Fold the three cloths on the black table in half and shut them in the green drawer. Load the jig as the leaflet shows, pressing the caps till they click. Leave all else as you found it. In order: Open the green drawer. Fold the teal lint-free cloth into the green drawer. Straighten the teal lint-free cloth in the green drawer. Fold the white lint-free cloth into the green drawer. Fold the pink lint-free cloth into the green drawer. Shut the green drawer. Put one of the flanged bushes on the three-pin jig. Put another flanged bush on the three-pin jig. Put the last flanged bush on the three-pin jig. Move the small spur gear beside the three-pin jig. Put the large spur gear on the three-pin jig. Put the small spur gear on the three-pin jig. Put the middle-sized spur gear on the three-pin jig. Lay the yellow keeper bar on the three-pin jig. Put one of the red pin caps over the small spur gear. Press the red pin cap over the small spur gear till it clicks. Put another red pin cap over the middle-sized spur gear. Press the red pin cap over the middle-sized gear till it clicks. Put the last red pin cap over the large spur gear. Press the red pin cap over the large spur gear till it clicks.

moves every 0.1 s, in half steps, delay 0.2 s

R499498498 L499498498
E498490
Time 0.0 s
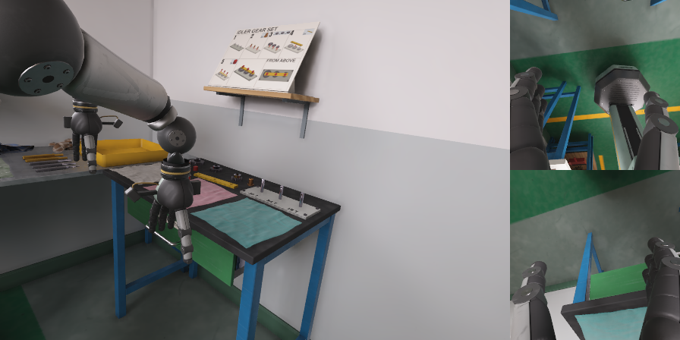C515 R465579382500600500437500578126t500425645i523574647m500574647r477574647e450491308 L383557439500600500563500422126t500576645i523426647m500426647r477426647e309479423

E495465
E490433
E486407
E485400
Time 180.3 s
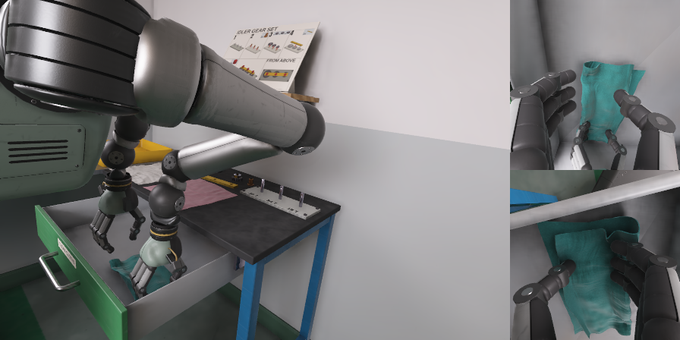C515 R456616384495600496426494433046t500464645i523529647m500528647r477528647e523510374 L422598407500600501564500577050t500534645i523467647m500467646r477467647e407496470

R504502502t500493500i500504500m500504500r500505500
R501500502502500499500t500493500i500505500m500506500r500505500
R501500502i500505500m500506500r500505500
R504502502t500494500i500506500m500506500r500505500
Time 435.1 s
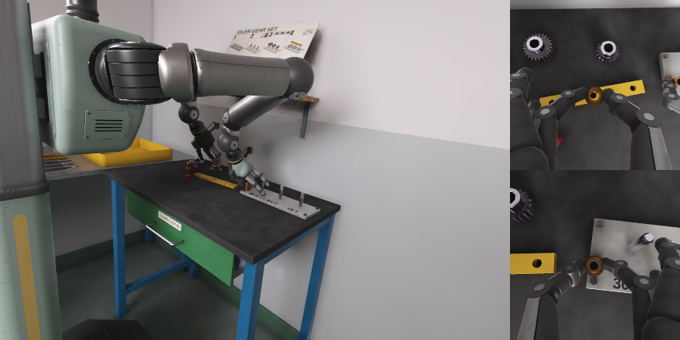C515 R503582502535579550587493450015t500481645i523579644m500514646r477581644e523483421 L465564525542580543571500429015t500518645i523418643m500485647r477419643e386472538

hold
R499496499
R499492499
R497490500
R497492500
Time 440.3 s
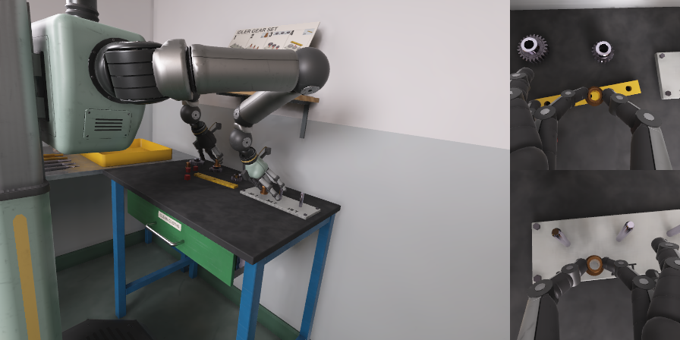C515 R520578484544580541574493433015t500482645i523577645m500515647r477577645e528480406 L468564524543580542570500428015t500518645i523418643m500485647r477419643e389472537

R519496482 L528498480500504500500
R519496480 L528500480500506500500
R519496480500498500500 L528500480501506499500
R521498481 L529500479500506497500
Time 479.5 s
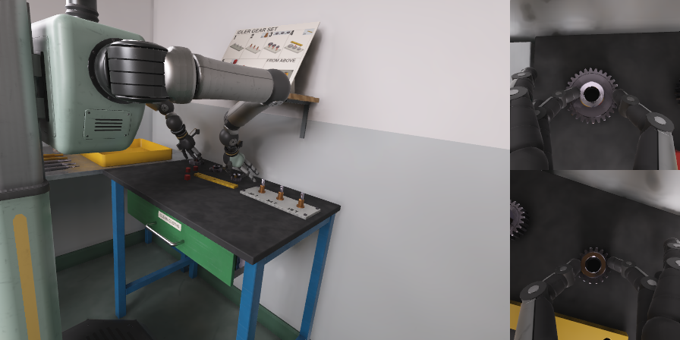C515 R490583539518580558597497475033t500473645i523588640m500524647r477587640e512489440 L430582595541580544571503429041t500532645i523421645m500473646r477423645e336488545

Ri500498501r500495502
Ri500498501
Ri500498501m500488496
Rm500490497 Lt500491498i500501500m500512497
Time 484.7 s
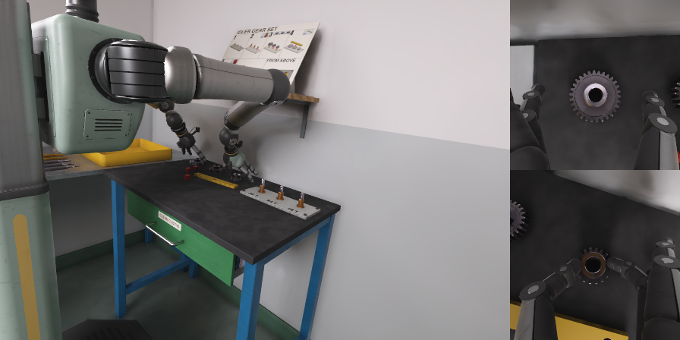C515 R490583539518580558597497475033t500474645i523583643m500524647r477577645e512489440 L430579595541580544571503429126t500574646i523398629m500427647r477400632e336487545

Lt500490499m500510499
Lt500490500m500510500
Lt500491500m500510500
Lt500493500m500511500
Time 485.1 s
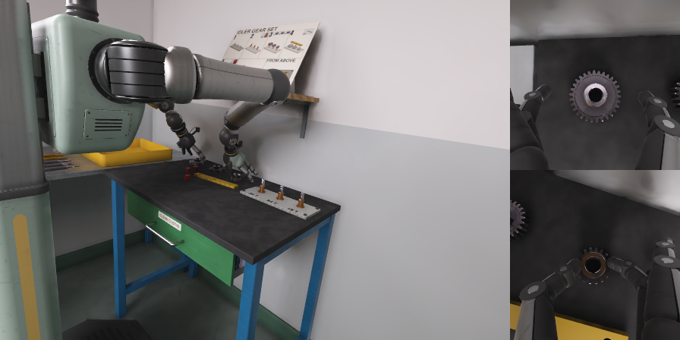C515 R490583539518580558597497475033t500474645i523583643m500524647r477577645e512489440 L430579595541580544571503429113t500567645i523398629m500436646r477401632e336487545

Lt500494500m500511500
Lt500494500m500512499
Lt500493500m500512495
Lt500492500m500512490
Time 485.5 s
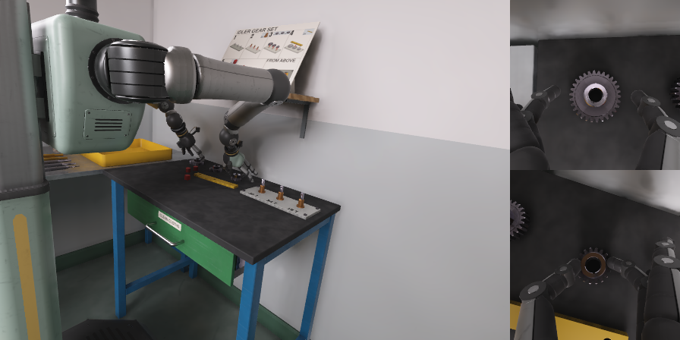C515 R490583539518580558597497475033t500474645i523583643m500524647r477577645e512489440 L430579595541580544571503429092t500558645i523398629m500448646r477401632e336487545

Lt500491499m500511486
Lt500491497m500504493
Lt500491494m500504493
Lt500491491m500503497
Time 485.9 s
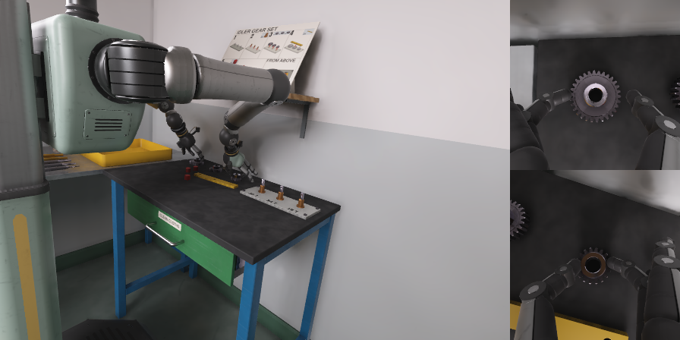C515 R490583539518580558597497475033t500474645i523583643m500524647r477577645e512489440 L430579595541580544571503429069t500550645i523398629m500464637r477401632e336487545

Lt500491488m500503497
Lt500493491
Lt500497495
Lt500499497
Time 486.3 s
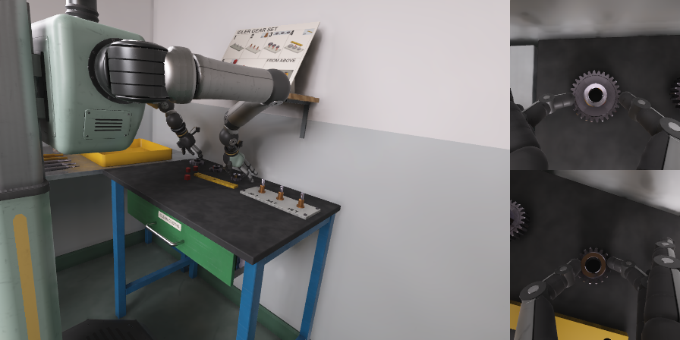C515 R490583539518580558597497475033t500474645i523583643m500524647r477577645e512489440 L430579595541580544571503429052t500539637i523398629m500469631r477401632e336487545

Lt500499497
Lt500499500m500502499
Lt500497502i500503503m500507498r500498499
Lt500499500i500499500m500499500r500497497
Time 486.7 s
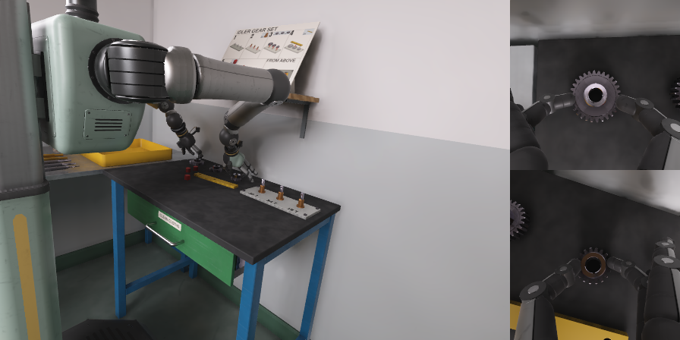C515 R490583539518580558597497475033t500474645i523583643m500524647r477577645e512489440 L430579595541580544571503429048t500534629i523398629m500469631r477401632e336487545

Lm500498501r500496497
Lt500500498i500499499
Lr500499499
hold
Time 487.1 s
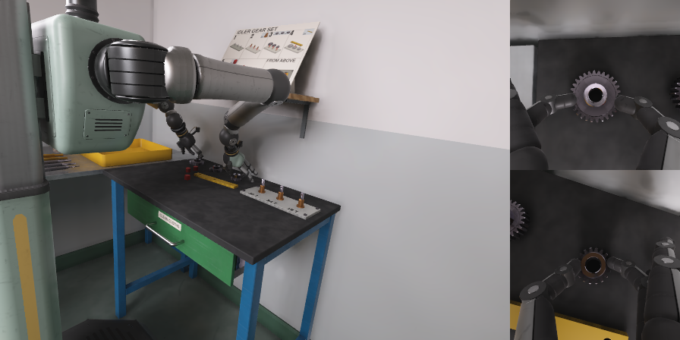C515 R490583539518580558597497475033t500474645i523583643m500524647r477577645e512489440 L430579595541580544571503429045t500533630i523398630m500470630r477397629e336487545

Lr500499499
Lr500497497
Li500498498
Lr500497497
R500496497
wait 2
R501494499
hold
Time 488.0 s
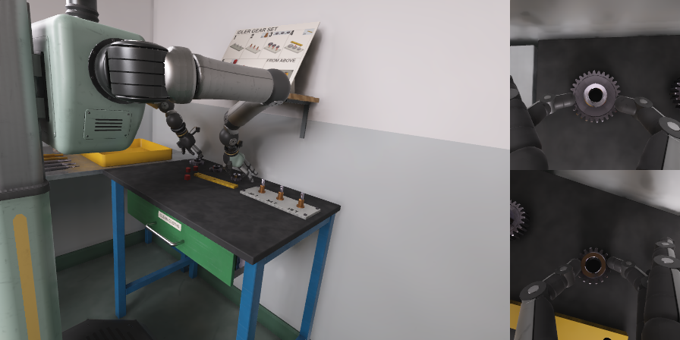C515 R490583539518580558597497475033t500474645i523583643m500524647r477577645e512489440 L430579595541580544571503429046t500533629i523399631m500469631r477399631e336487545

R500494497t500510498m500486496
R500492497
R500492497
R500494497
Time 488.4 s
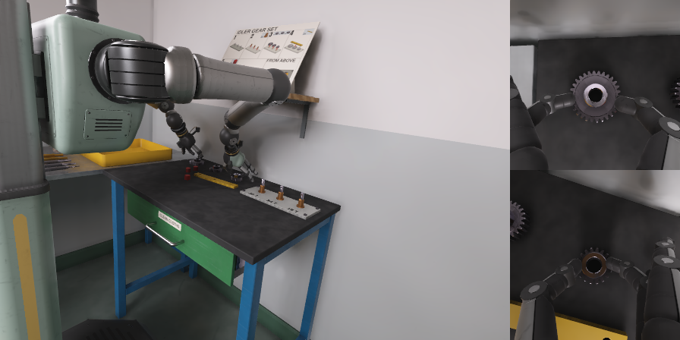C515 R490582539517580558597497475029t500475645i523583643m500521646r477577645e512489440 L430579595541580544571503429046t500533629i523399631m500469631r477399631e336487545

hold
R500496497
hold
hold
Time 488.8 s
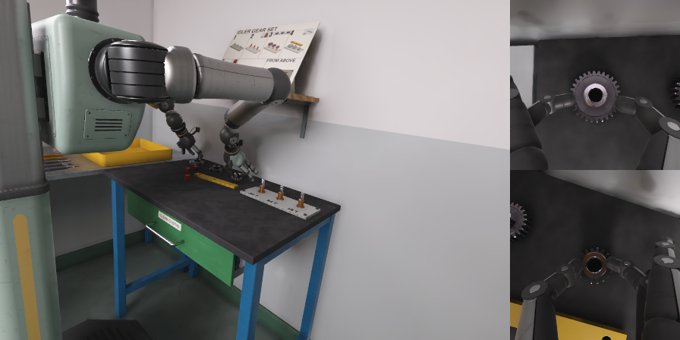C515 R490581539517580558597497475029t500475645i523583643m500521646r477577645e512488440 L430579595541580544571503429046t500533629i523399631m500469631r477399631e336487545

hold
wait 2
R499490496
R500482494
R502472493500502500500
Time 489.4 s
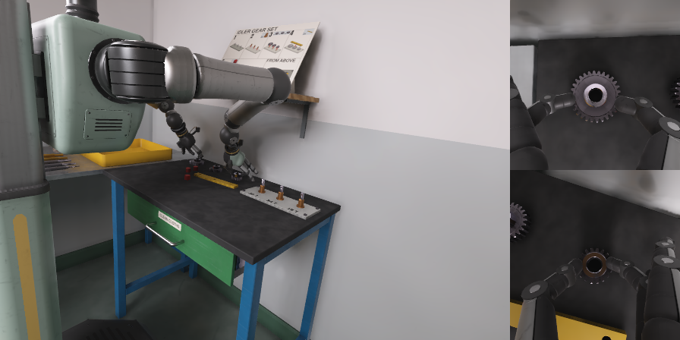C515 R490581539517580558597497475029t500475645i523583643m500521646r477577645e512488440 L430579595541580544571503429046t500533629i523399631m500469631r477399631e336487545

R505466490
R508462488501502501500
R509464483499504501500
R511468479499504501500
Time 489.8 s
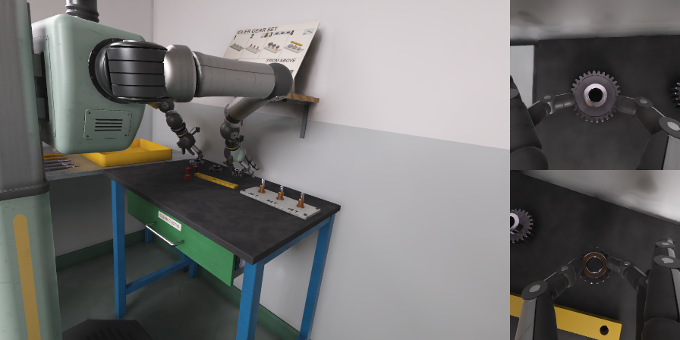C515 R491575538518580558596497474029t500475645i523583643m500521646r477577645e513485438 L430579595541580544571503429046t500533629i523399631m500469631r477399631e336487545

R515468475500504500500
R518472470500504500500
R520474466500504500500
R521478464500504500500
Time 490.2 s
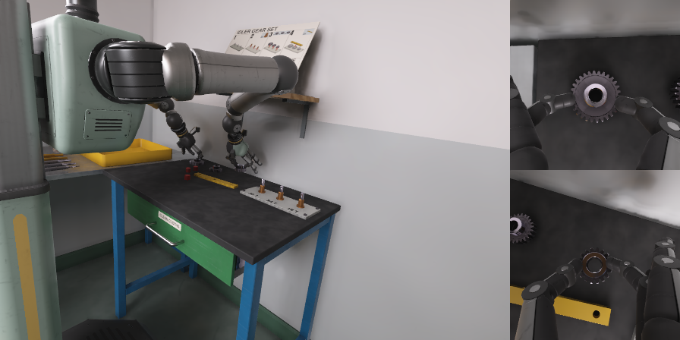C515 R493570535519580557596498471029t500475645i523583643m500521646r477577645e515481434 L430579595541580544571503429046t500533629i523399631m500469631r477399631e336487545

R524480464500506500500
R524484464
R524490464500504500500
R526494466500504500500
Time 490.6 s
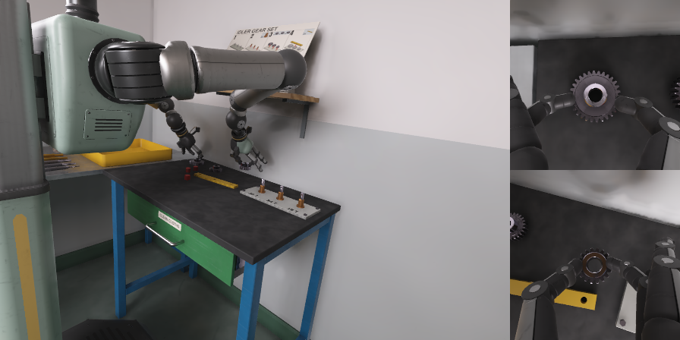C515 R499565527521580556595498467029t500475645i523583643m500521646r477577645e519478427 L430579595541580544571503429046t500533629i523399631m500469631r477399631e336487545

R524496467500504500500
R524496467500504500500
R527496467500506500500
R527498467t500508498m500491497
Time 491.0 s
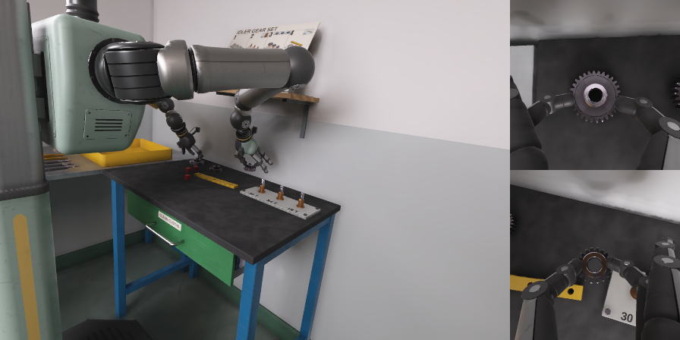C515 R504564520523580555594498465027t500476645i523583643m500520646r477577645e523477420 L430579595541580544571503429046t500533629i523399631m500469631r477399631e336487545

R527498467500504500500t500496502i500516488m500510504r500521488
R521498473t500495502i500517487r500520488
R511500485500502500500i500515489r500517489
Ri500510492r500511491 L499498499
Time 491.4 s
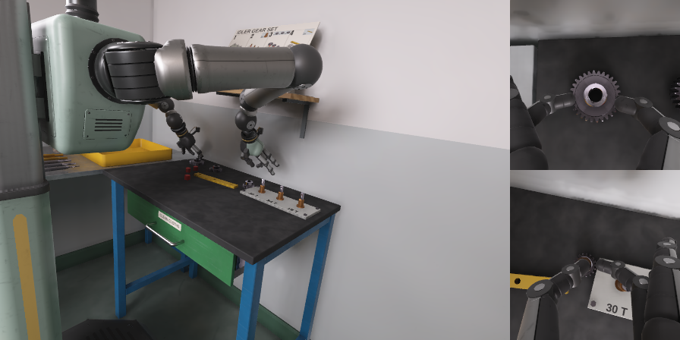C515 R510563513525580554592498462012t500483643i523588641m500512644r477587640e526477413 L430579595541580544571503429046t500533629i523399631m500469631r477399631e336487545

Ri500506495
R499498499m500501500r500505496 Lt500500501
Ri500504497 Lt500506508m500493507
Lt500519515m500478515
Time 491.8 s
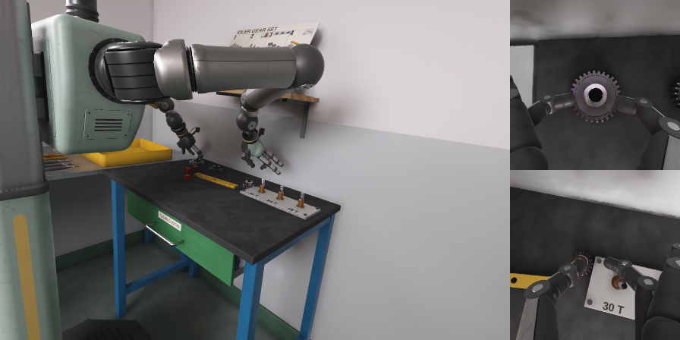C515 R511564512525580554592498461023t500479645i523597634m500519647r477601630e526477411 L430580595541580544571503429046t500533629i523399631m500469631r477399631e336487545

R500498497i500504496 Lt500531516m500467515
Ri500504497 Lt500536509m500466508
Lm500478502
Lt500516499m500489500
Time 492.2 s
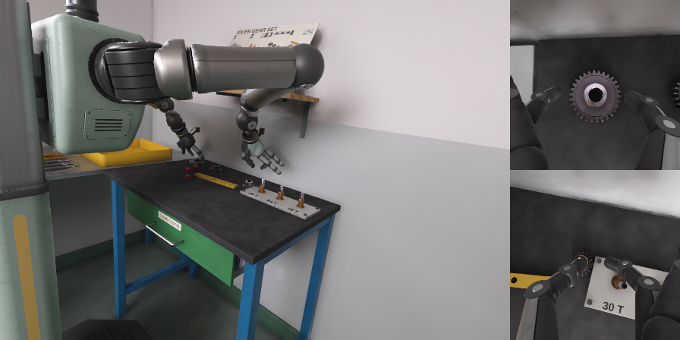C515 R511564512525580554592498461023t500479645i523600631m500520647r477603629e526477411 L430579595541580544571503429094t500554645i523399631m500443646r477399631e336487545

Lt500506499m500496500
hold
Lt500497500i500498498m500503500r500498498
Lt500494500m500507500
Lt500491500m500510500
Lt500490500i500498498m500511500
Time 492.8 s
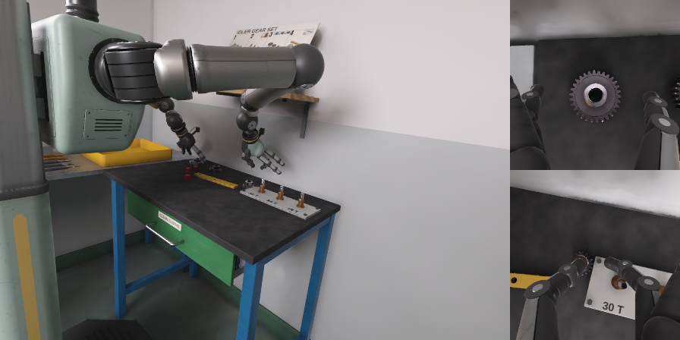C515 R511564512525580554592498461023t500479645i523602629m500520647r477603629e526477411 L430579595541580544571503429126t500575645i523399631m500427647r477400631e336487545

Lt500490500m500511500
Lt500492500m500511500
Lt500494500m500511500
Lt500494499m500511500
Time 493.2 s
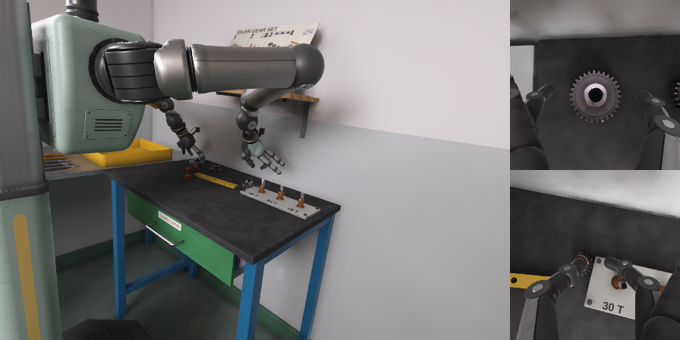C515 R511564512525580554592498461023t500479645i523602629m500520647r477603629e526477411 L430579595541580544571503429107t500564646i523400631m500440647r477400632e336487545

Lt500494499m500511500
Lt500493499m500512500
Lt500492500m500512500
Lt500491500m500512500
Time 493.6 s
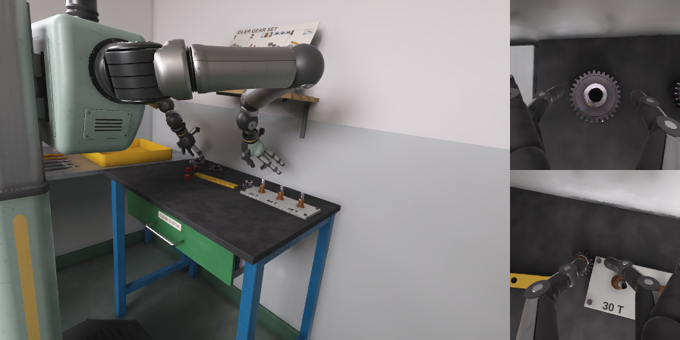C515 R511564512525580554592498461023t500479645i523602629m500520647r477603629e526477411 L430579595541580544571503429089t500557645i523400631m500451647r477400632e336487545

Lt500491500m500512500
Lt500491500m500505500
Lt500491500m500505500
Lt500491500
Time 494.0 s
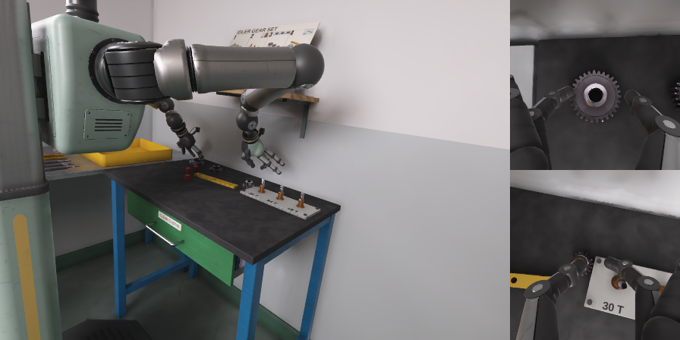C515 R511564512525580554592498461023t500479645i523602629m500520647r477603629e526477411 L430579595541580544571503429064t500548645i523400631m500466647r477400632e336487545

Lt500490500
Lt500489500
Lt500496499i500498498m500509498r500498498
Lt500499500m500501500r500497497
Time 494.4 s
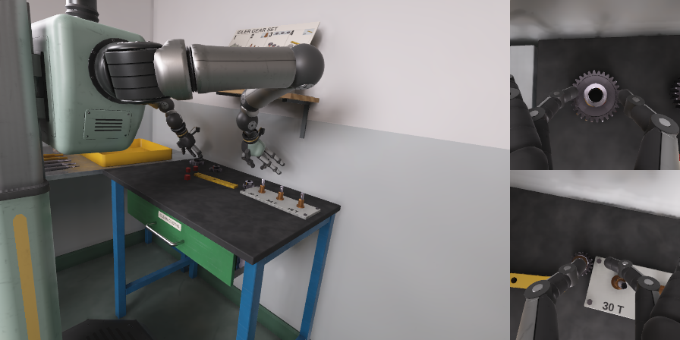C515 R511564512525580554592498461023t500479645i523602629m500520647r477603629e526477411 L430579595541580544571503429051t500539645i523400631m500470647r477400632e336487545

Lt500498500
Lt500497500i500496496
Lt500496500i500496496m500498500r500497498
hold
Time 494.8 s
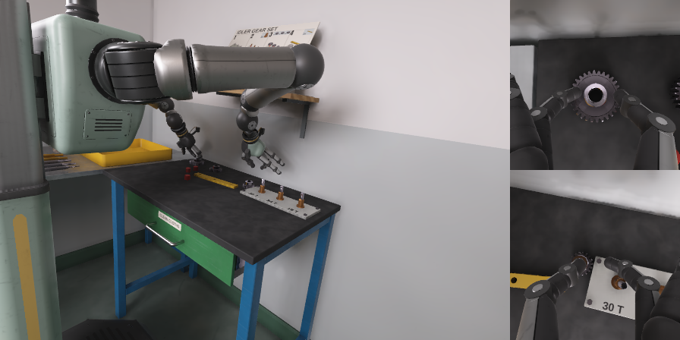C515 R511564512525580554592498461023t500479645i523602629m500520647r477603629e526477411 L430579595541580544571503429043t500534645i523401632m500474647r477401632e336487545

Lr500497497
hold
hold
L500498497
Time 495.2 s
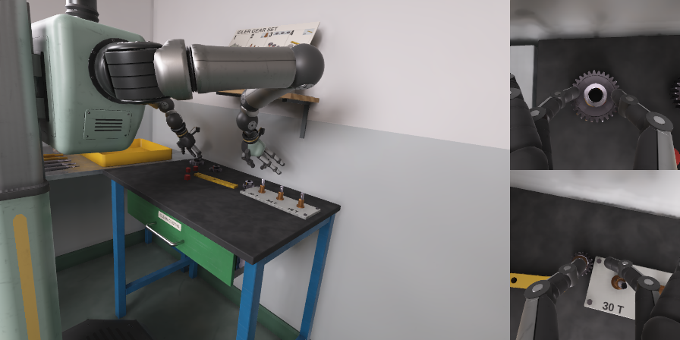C515 R511564512525580554592498461023t500479645i523602629m500520647r477603629e526477411 L430579595541580544571503429041t500531645i523400632m500472647r477399630e336487545

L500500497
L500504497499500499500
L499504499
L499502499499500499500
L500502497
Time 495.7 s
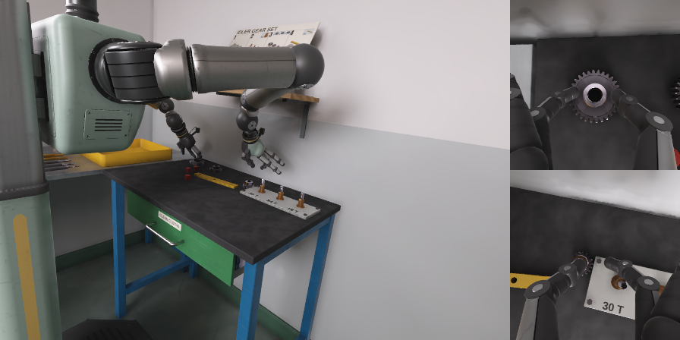C515 R511564512525580554592498461023t500479645i523602629m500520647r477603629e526477411 L430580595541580544571502429041t500530645i523400632m500472647r477397629e336487545

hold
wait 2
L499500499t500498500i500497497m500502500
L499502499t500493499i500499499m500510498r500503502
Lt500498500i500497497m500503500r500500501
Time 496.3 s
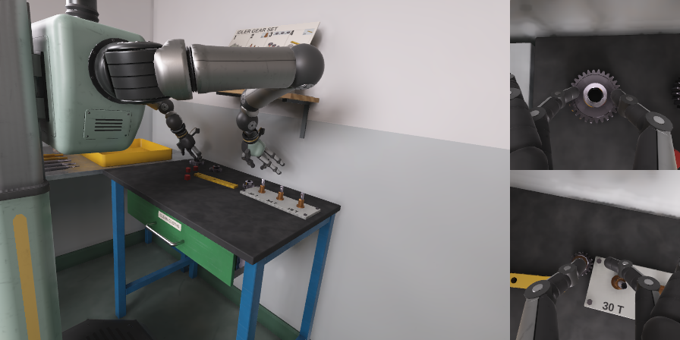C515 R511564512525580554592498461023t500479645i523602629m500520647r477603629e526477411 L430581595542580543571501429041t500530645i523400632m500472647r477397629e336487545

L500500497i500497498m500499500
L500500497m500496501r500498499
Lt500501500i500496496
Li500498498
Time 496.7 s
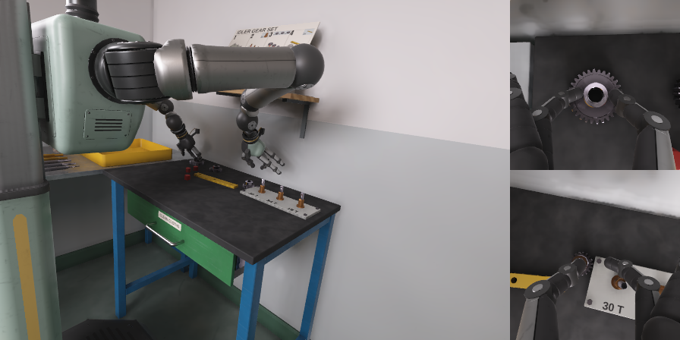C515 R511564512525580554592498461023t500479645i523602629m500520647r477603629e526477411 L430582595542580543571501429034t500527645i523401632m500476646r477398630e336488545

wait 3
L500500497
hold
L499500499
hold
